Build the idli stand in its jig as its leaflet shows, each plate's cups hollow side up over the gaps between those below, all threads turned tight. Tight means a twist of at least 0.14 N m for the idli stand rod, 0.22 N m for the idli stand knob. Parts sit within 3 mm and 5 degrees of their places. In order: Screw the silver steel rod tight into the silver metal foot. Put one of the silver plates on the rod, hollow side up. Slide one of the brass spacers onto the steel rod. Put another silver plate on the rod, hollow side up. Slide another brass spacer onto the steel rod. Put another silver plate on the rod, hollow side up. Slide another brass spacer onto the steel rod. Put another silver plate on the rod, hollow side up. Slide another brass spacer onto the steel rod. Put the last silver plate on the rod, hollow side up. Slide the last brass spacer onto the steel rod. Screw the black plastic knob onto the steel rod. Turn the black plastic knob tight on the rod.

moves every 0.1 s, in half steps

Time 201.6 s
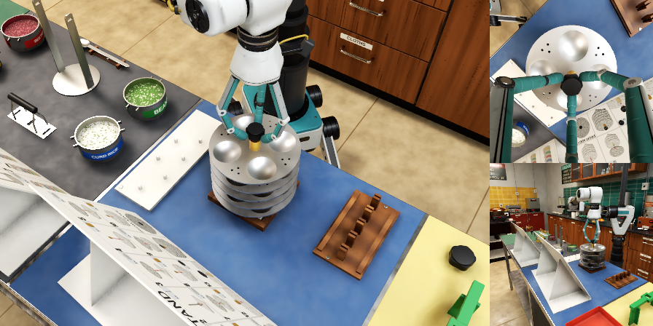C552 R505672403500600500479500402028t500480699i518510699m482511699e446619467

R502496504500640500500
R502496504500642500500
R502496504500642500500
R502496502500642500500
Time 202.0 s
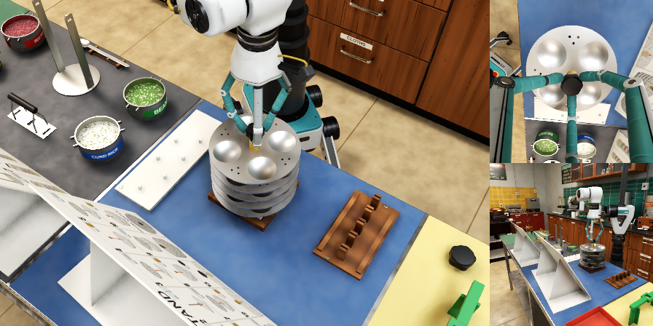C552 R505672403500600500411500455028t500480699i518510699m482511699e446617468

R502496504500640500500t500513496i480492493
R502496504498640502500
R502496504500642502500e500496502
R502496504500642500500
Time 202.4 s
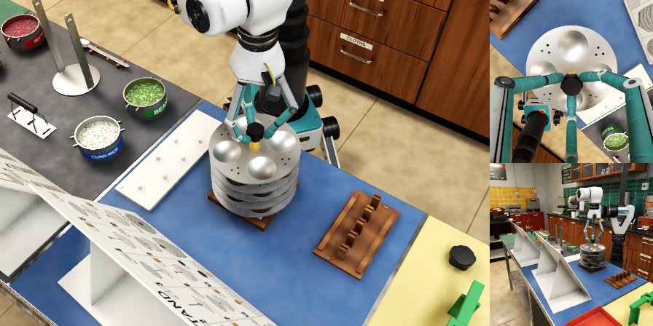C552 R505672403500600500406500533028t500480699i518510699m482511699e446617468

R502496504500642500500
R500496504500642500500m517487493
R502496504500642500500
R502496504500642500500e502494502
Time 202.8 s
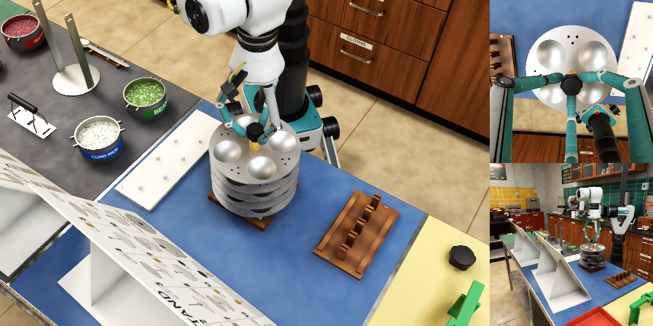C552 R505672403500600500449500586028t500480699i518510699m482510699e446616468

R502496504500640500500
R502496504500640502500
R502496504500642502500
R502496504500642500500
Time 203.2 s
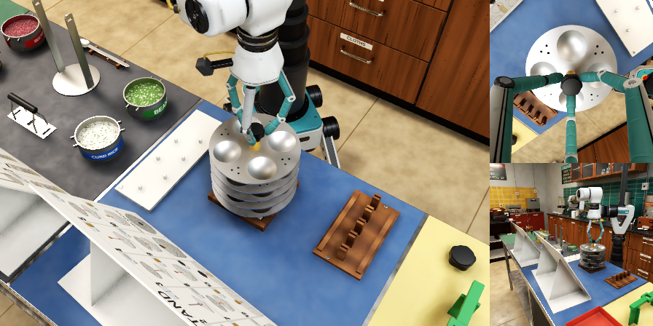C552 R505672403500600500536500593028t500480699i518510699m482510699e446615468

R502496504498642500500
R502496504498642500500
R502496504500642500500e502492502
R502496502500642500500
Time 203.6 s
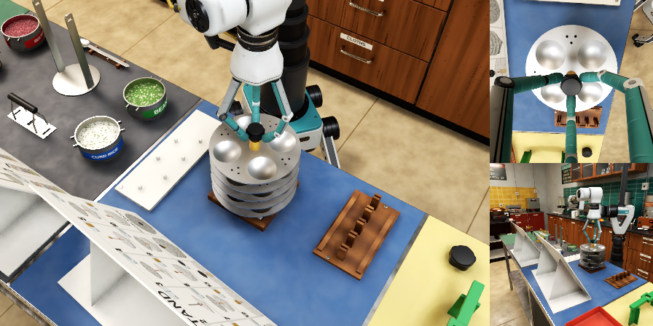C552 R505672403500600500588500548028t500480699i517511699m482510699e446615469

R502496502500642500500
R502496502500616500500
R502496504500574500500
hold
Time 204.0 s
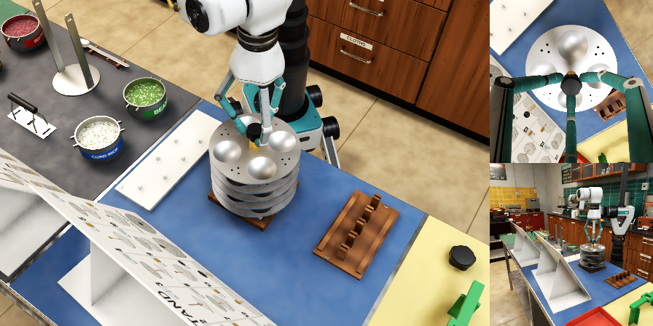C552 R505672403500600500596500473028t500480699i517511699m482510699e446613469

hold
R502496502500504500500
hold
hold
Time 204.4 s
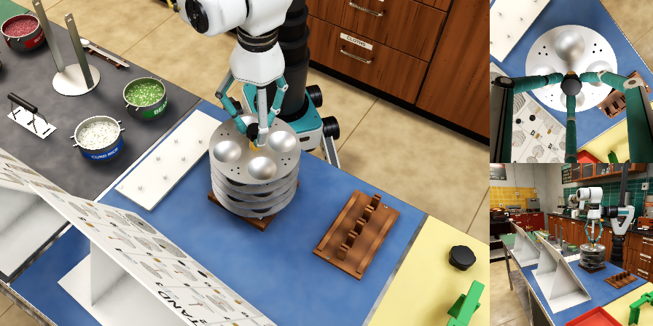C552 R505672403500600500595500468028t500480699i517511699m482510699e446613469

R502496504t500510497i486493495m514491495
Rt500503499i495498498m505497498
Rt500499500i501500500m499500500
Rt500499500i501501500m499500500
Rt500499500i501501500m499501500
Rt500498500i501501500m498501500
Rt500497500i502501500m498501500
Rt500498500i502501500m498501500
R502498502500492500500i502501500
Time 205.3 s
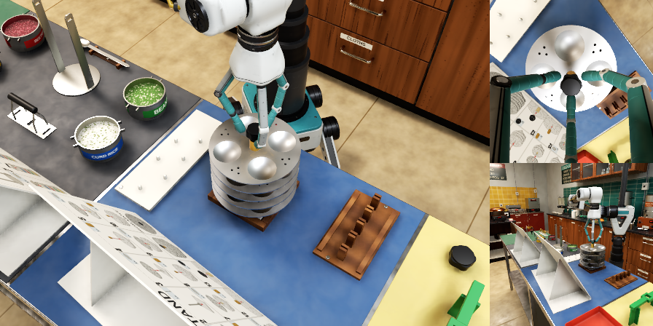C552 R505672403500600500595500468037t500475699i521512699m478512700e446613469

R502498502500454500500t500499500m499501500
R502498502500412500500
R502496504500380500500t500499501i501500500
R500496504500364500500
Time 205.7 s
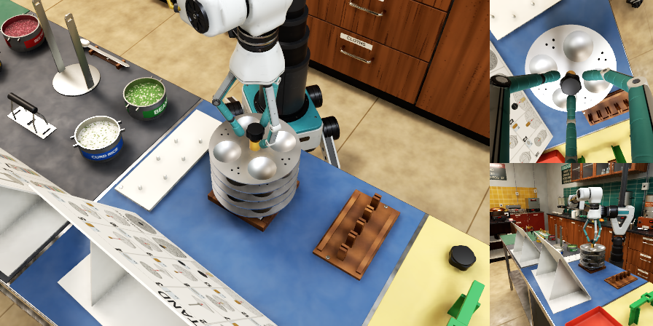C552 R505672403500600500600500506040t500474699i522513699m477513700e446614468

R500498504500358500500e500506498
R502498502498358500500
R502498502498358500500
R502498504500356500500
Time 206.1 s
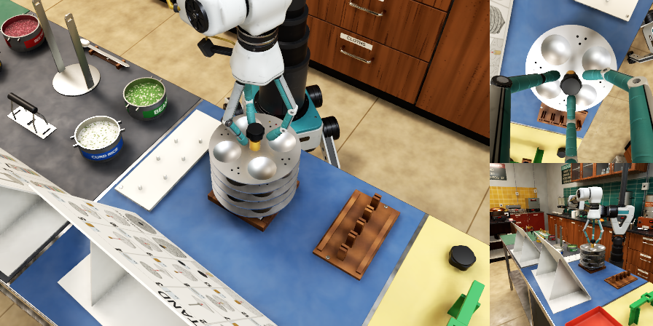C552 R505672403500600500572500569040t500473700i523513699m477513700e446615468

R502498502500356500500
R502496502500356500500
R502496504500356500500e502506498
R502496504500356500500
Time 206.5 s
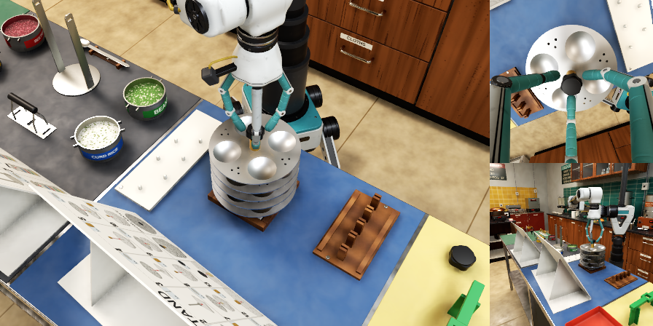C552 R505672403500600500489500599040t500473700i523513699m477513700e446616468

R502496504498356500500
R502498502498358500500
R500498502500358500500
R500498502500358500500e500502496
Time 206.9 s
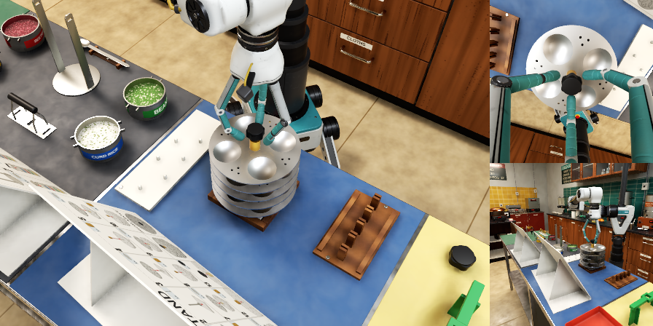C552 R505672403500600500421500561040t500473700i523513699m477513700e446617468

R502498504500356500500
R502496504500356500500
R502496504500356500500
R502498502500356500500
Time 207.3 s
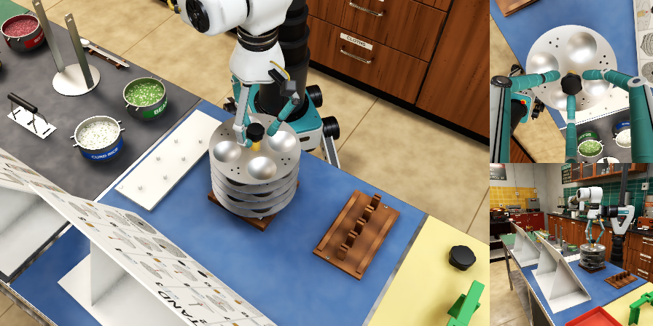C552 R505672403500600500400500494040t500473700i523513699m477513700e446617468

R502498502500356500500
R502498504500356500500
R502496504500356500500e498502502
R500496504500358500500
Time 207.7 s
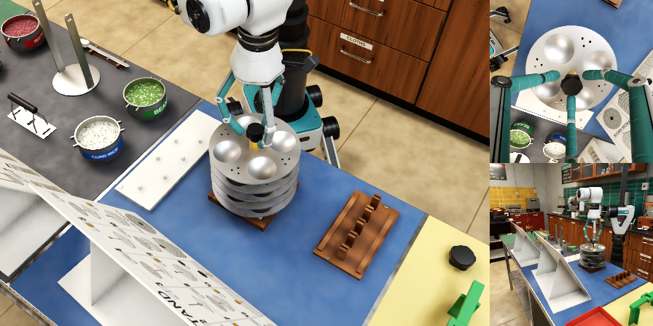C552 R505672403500600500436500423040t500473700i523513699m477513700e446618467

R500496502500358500500
R502498502500364500500
R502498502500402500500
R502498504500444500500
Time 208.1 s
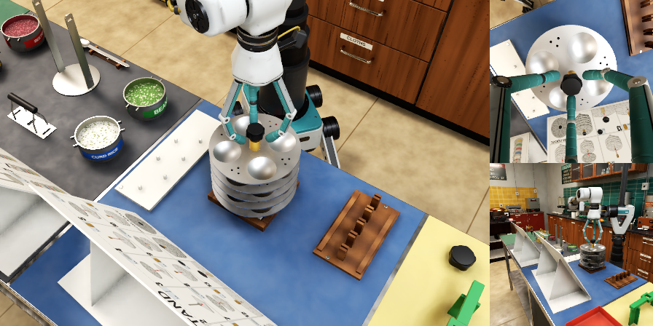C552 R505672403500600500515500401040t500473700i523513699m477513700e446619467

R502496504
Rt500504500i498499500m503499500
Rt500509500i493496500m508496500
Rt500502500i499499500m502499500
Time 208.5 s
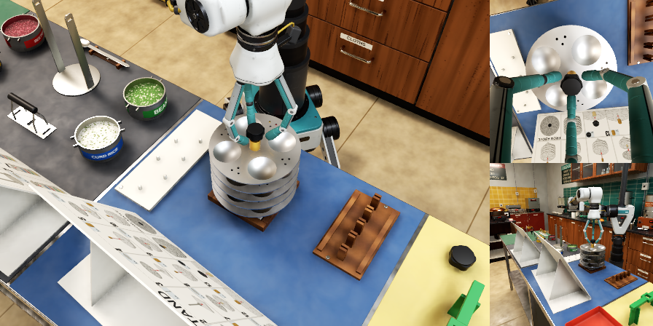C552 R505672403500600500525500403033t500478700i520511699m480512700e446619467

Rt500505498i493496498m507496498
Rt500511496i487493496m514492495
Rt500515495i481490494m519489493
R502496502500508500500
R502496502500546500500i483491494
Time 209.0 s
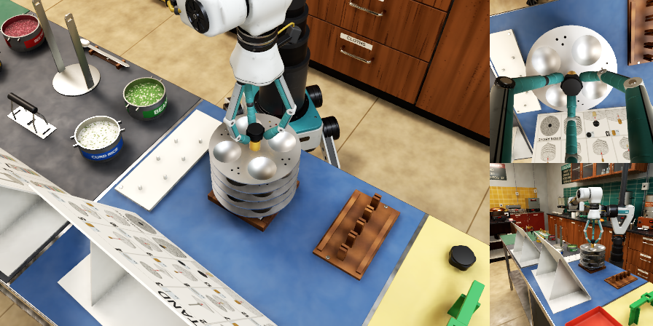C552 R505672403500600500524500403029t500480699i518510699m482511699e446619467

R502496502500590500500t500511497i486493495m515491494
R502496502500622500500t500509498i488496497m512492496
R502496502500636500500i487496496e500496500
R502496504500640502500
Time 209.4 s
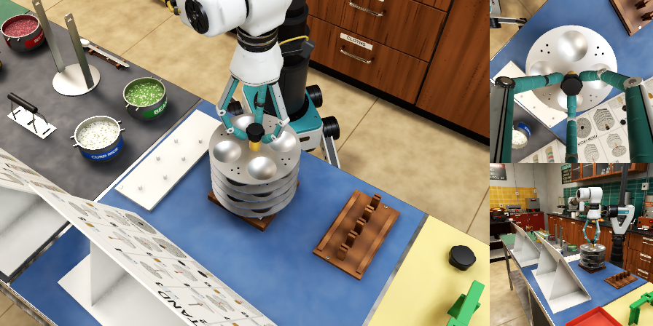C552 R505672403500600500467500406029t500480699i519509699m482511699e446619467

R502496504500644502500i487496496
R502496504498644500500
R500498504498644500500
R500498504498644500500
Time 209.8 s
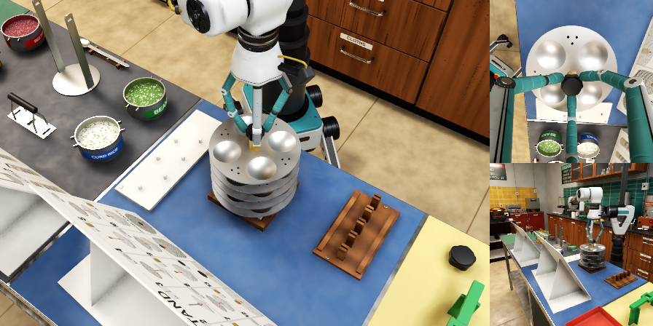C552 R505672403500600500409500459029t500480699i519510699m482511699e446618468

R500498502500644500500e500494500
R500496502500644500500
R500496504500644500500
R502498504500644500500
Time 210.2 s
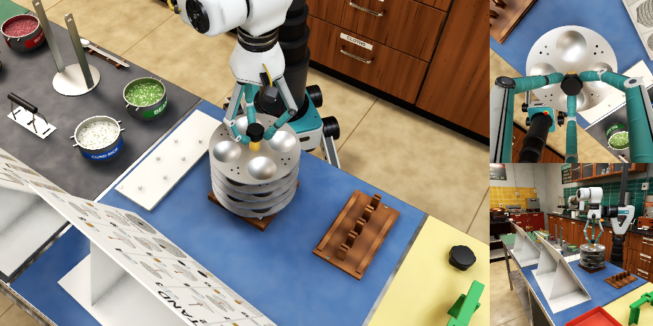C552 R505672403500600500408500538029t500480699i519510699m482511699e446617468

R502498504500644500500
R502496504500644500500
R502496504500644500500t500509497i486496496m511491496
R502496504500644500500m512490495e502494502
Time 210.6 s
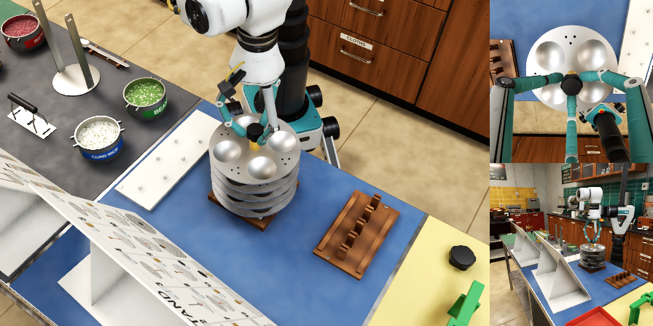C552 R505672403500600500455500589029t500480699i519510699m482511699e446617468

R502496504500644500500m511491496
R502496504500644500500i487496496
R502496504500644500500
R502496504500644500500
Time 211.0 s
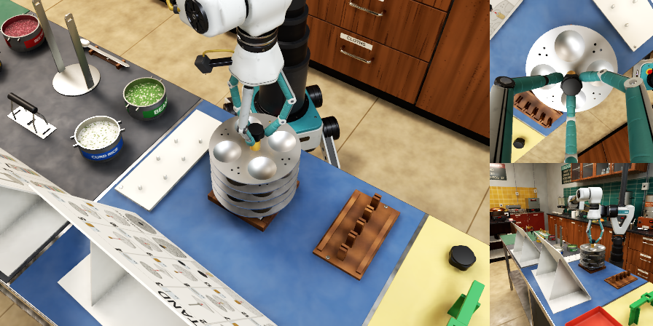C552 R505672403500600500534500594029t500479699i518510699m481510699e446615468

R502496504500644500500
R502496504500644500500e504492500
R502496504500644500500
R502496502500644500500m513493495
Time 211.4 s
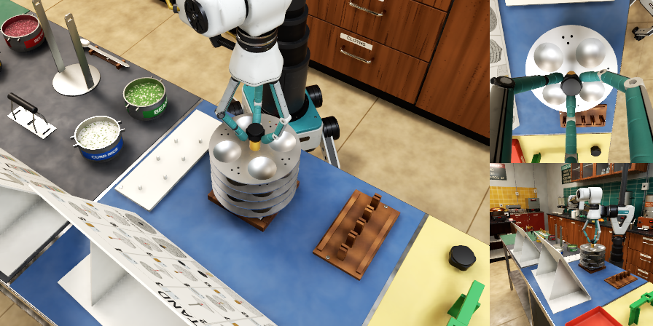C552 R505672403500600500595500530029t500480699i518510699m481510699e446614469

R502496502500636500500
R502496504500598500500
R502496504500556500500
hold
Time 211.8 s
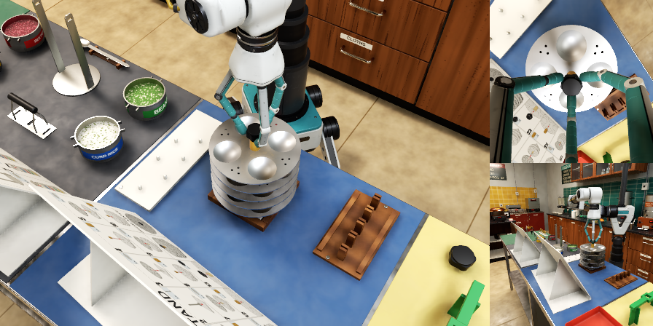C552 R505672403500600500595500470029t500480699i518510699m482511699e446614469

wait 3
Rt500504499i494497498m506496498
Rt500501500i500500501m500500501
Rt500499500i501501500m499500500
Rt500498500i501501500m499501500
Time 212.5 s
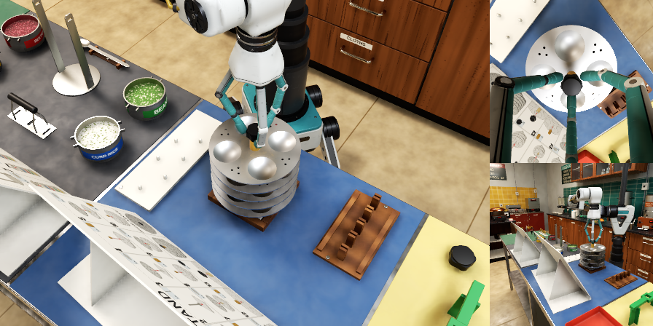C552 R505672403500600500594500467033t500478699i520511699m480512700e446614469

Ri501501499m499501499
R502498502t500498500i502501500m498501500
hold
Rt500498500i501501500
R502498502500476502500t500498500i501501500
R502498504500436500500m499500500
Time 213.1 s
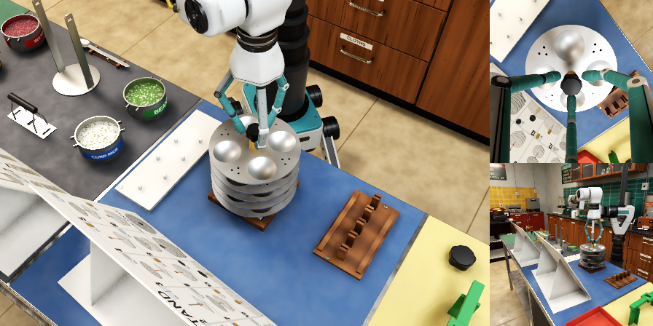C552 R505672403500600500595500469038t500475699i522512699m478513699e446614469

R502498504500398500500
R502498504500376500500
R502496502500368500500e502504498
R502496502500366500500
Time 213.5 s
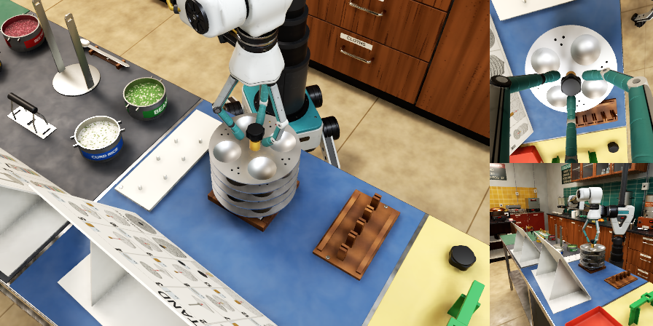C552 R505672403500600500595500531039t500474699i522513699m477513700e446615468

R502496502500364500500
R502498504498364500500
R502498504498364500500
R502496504500364500500
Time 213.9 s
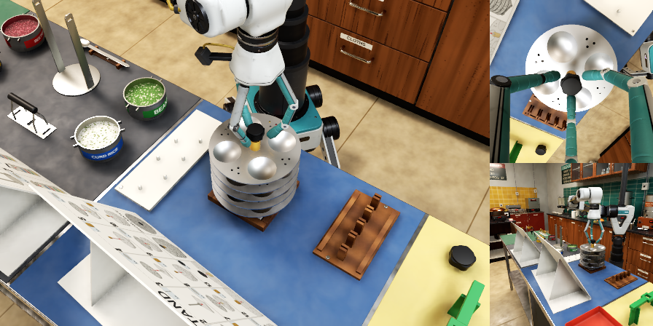C552 R505672403500600500547500588039t500474699i522513699m477513700e446615468

R502496504500364500500
R502498502500364500500e502504500
R502498502500364500500
R500496504500364500500
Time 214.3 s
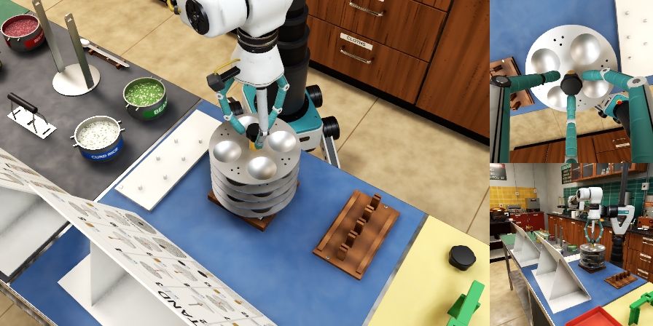C552 R505672403500600500472500596039t500474699i522513699m477513700e446616468

R502496504500364500500
R502496502500364500500
R502498502498366500500
R502498502498366500500
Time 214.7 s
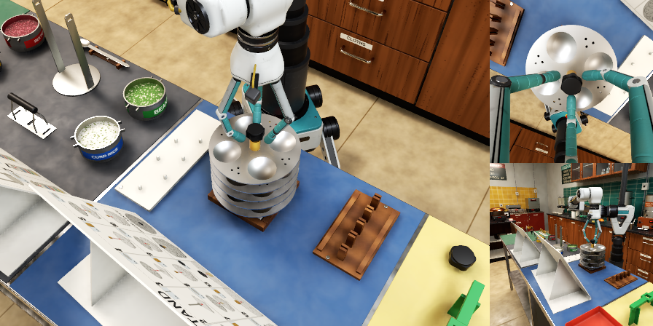C552 R505672403500600500418500557039t500474699i522513699m477513700e446617468

R502498504500364500500e500502498
R500496504500364500500
R502496502500364500500
R502496502500364500500
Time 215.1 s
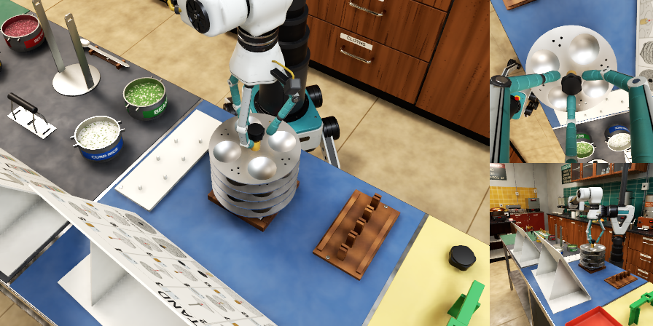C552 R505672403500600500403500475039t500474699i522513699m477513700e446617468

R502498504500388500500
R502498504500428500500
hold
hold
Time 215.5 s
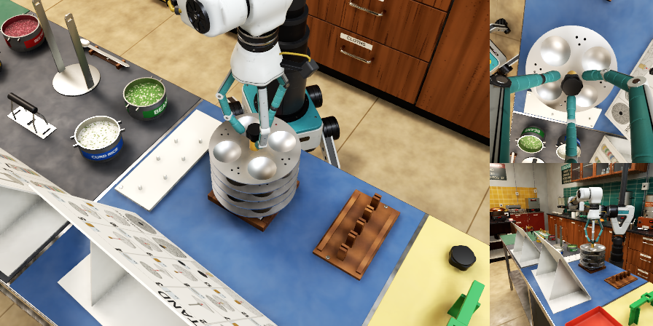C552 R505672403500600500427500432039t500474699i522513699m477513700e446618468

Rt500504500i496498500m505497500
Rt500510500i491495500m510495500
Rt500502500i496498500m504498499
Rt500505498i491495497m509495496
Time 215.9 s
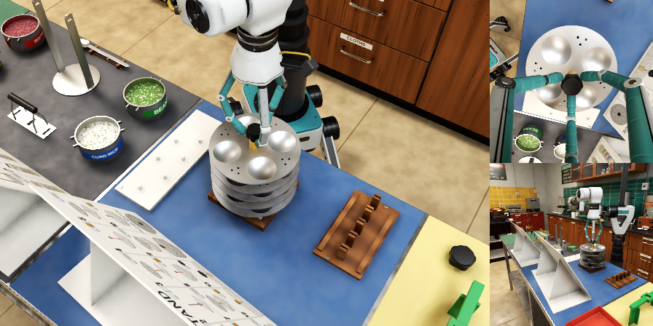C552 R505672403500600500428500431031t500479700i519511700m481511700e446618468

Rt500511495i484491493m516491493
Rt500513496i482490493m518490493
R502496502500522500500
R502496502500564500500t500511497
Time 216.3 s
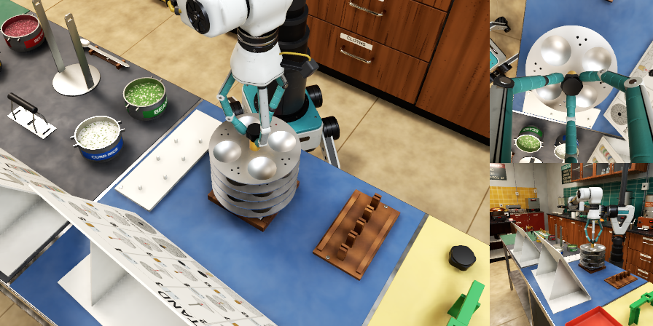C552 R505672403500600500426500433029t500480698i519510699m482510699e446618468

R502496502500602500500i482492494
R502496504500624500500e500494500
R502496504500632500500
R502496504500634500500
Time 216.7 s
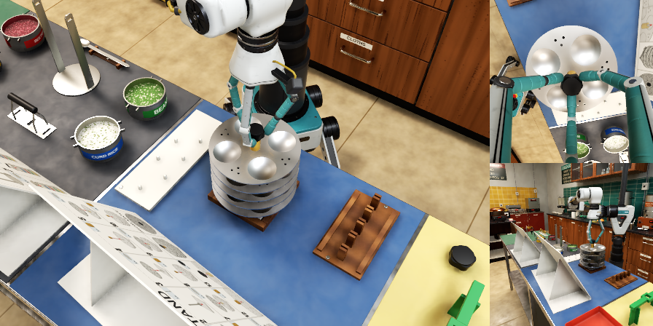C552 R505672403500600500401500489029t500480698i519509699m482511699e446617468

R500496504500636500500
R500496504500636500500
R502496504500636502500t500506498i487497496m510492496
R502496504500636502500
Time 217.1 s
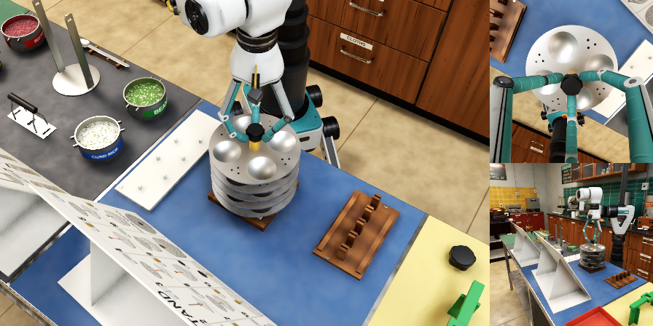C552 R505672403500600500421500561029t500479698i519510699m482510699e446617468

R502496504500636502500t500507498e500494502
R502496504498636500500m511493497
R502496504498636500500
R502496504500636500500t500508498i486495496
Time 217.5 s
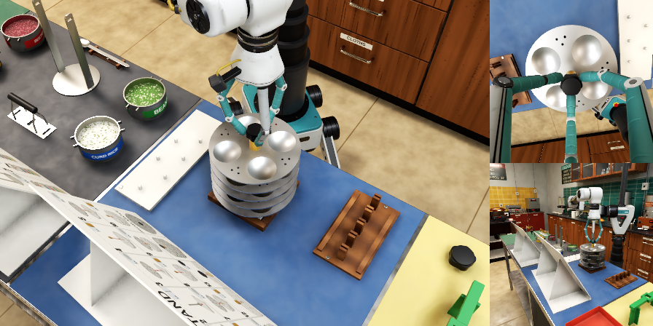C552 R505673403500600500476500597029t500479698i518510699m482510699e446616468

R502496502500636500500t500509498m512493496
R502496502500636500500
R502496504500636500500i485495495m513492495e500496502
R502496504500636500500i485494495
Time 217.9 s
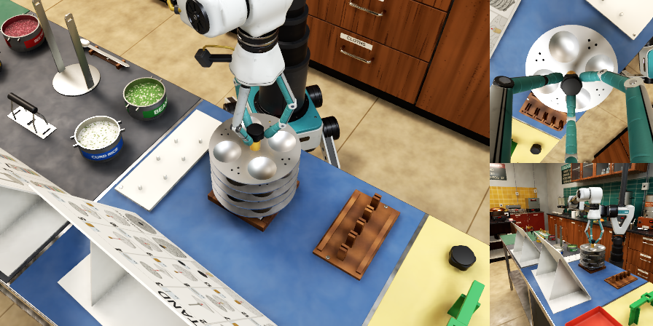C552 R505673403500600500551500586029t500479698i518510699m482510699e446615468

R502496504500636500500t500510497
R502496504500636500500i484494495m514491495
R502496504500636500500
R502496504500636500500i484493494
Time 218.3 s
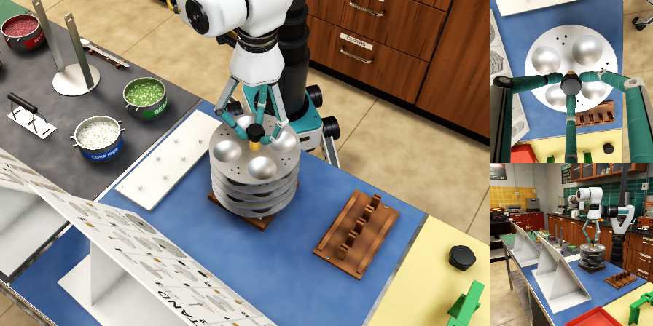C552 R505673403500600500599500517029t500479698i518510699m482510699e446615468

R502496504500612500500t500511497m515491494e502496500
R502496502500572500500i483493494m516491494
Rm516490494
Rt500512497i483492494
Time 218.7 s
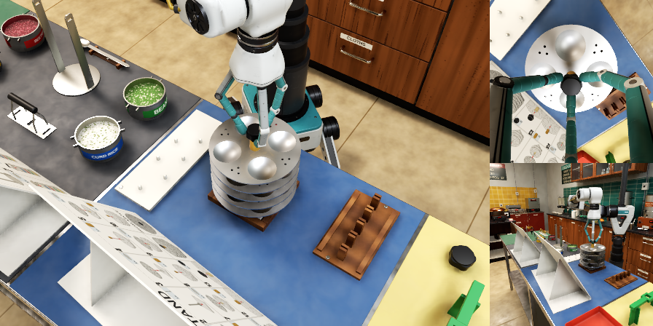C552 R505673403500600500595500469029t500479698i518510698m482510699e446614469

R502496504i482492494m516490494
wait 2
Rt500509498i487494496m513492496
Rt500503499i495498499m504497499
Rt500499500i501500500m499500500
Rt500499500i501501500m499501500
Rt500498500i501501500m499501500
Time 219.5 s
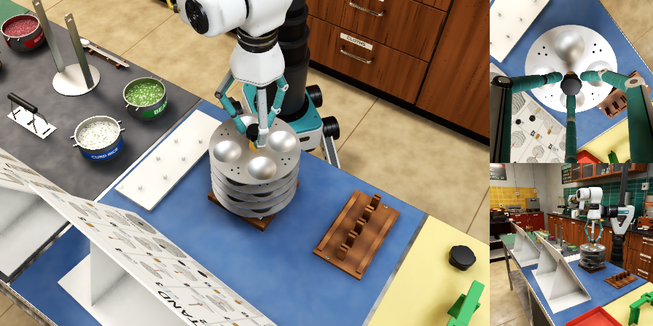C552 R505672403500600500594500467032t500478699i520511699m480511699e446614469

Ri501501500m499501500
hold
Ri501501500m499501500
R500498502500492500500t500499500i502501500m498501500
R500498502500456500500t500498501i502501500
R502498502500416500500m499501500
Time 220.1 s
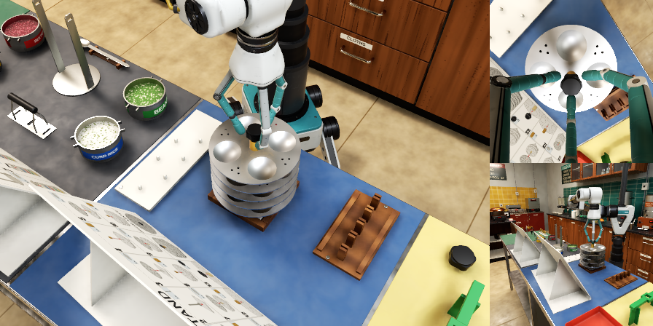C552 R505673403500600500598500480039t500475699i522513699m477513699e446614469

R502496504500386500500i501501500
R502496504498372500500t500499500
R502496504498366500500e500506498
R502498504498364500500
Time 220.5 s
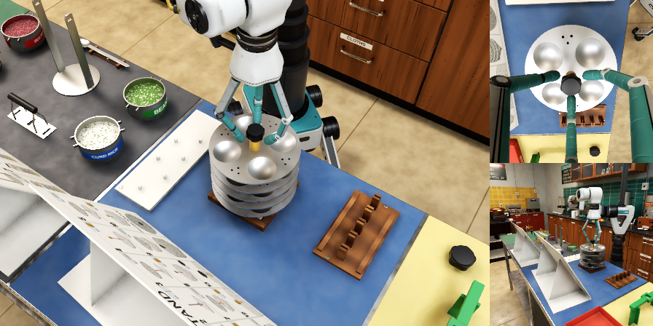C552 R505672403500600500587500549040t500473699i523513699m477513699e446615468

R502498502500364500500
R502498502500364502500
R502498502500364502500
R502496504500364500500e502502500
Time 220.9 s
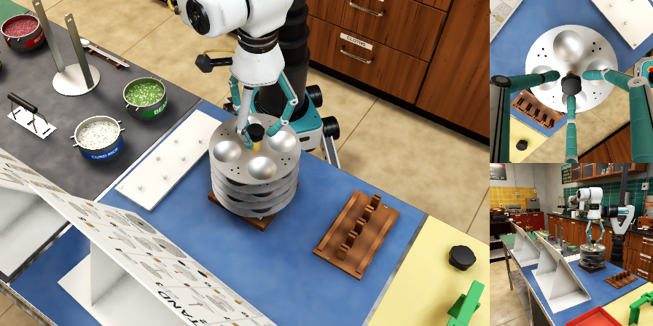C552 R505673403500600500528500596040t500473699i523513699m477513699e446616468

R502496504500364500500
R500496504500364500500
R502496502500364500500
R502498502500364500500
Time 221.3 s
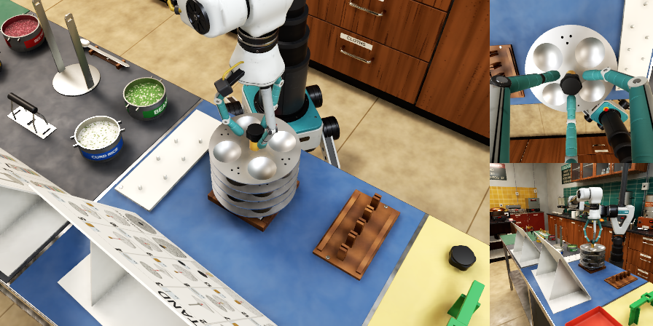C552 R505673403500600500462500593040t500473699i523513699m477513699e446616468

R502496502500362500500
R502498504500362500500
R502498504500364500500
R502498504500364500500e498502500
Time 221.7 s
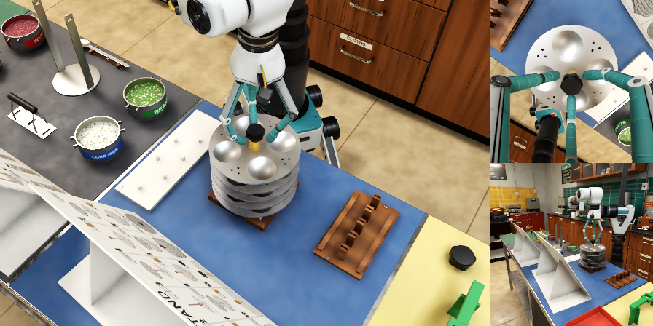C552 R505673403500600500408500539040t500473699i523513699m477513699e446617468

R500498502500364500500
R500496502500364500500
R502496502500364500500
R502496504500370500500
